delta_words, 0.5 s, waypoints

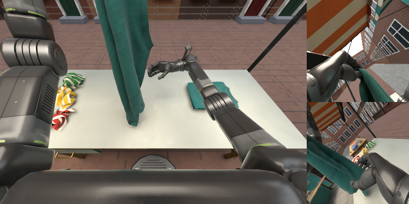R 7 360 442, -61 14 -78, -79 0 62, 55, tips 15 12 124, 21 82 126, 4 82 125, -12 82 122, -27 84 109. L -104 -87 364, 85 47 -23, -45 88 13, 0, tips 15 -38 125, 22 -51 126, 3 -50 125, -12 -47 122, -28 -49 109. Base. Head 0 54. Camera 1464, 0 81 58, 100 0 0

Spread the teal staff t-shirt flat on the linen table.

R left 35 up 1 near 16 close 21t501516498i500489499m500492499r500494500l499494500 L right 0 tipaway 0t504467483i497520491m501509495r500499500l500500500 B500500500
